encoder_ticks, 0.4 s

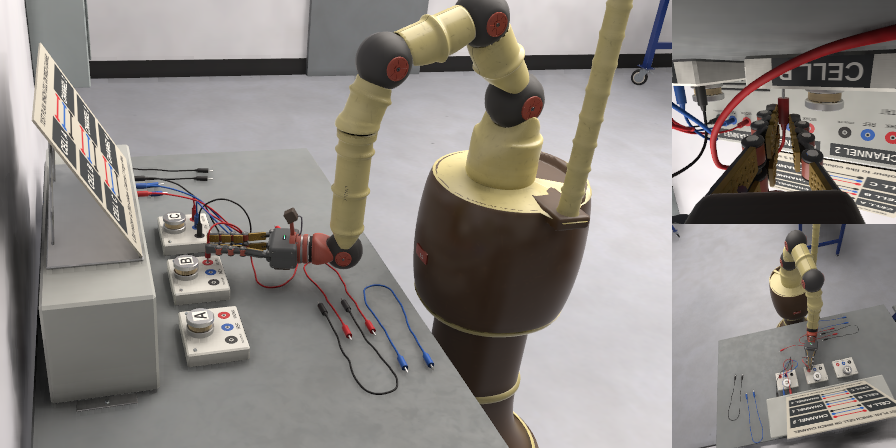R joints -9 35 63 80 -151 86 -2, 685 -27 894, 94 -33 -6, 33 94 -3, 11. Torso joints 284. Base. Camera 929 1383 1736, -30 -83 -48, -95 30 8
1941,2447,2767,2963,331,3023,2026,11,284,0,0,2048

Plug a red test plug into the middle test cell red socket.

1941,2464,2767,2950,330,3025,2028,0,284,0,0,2048
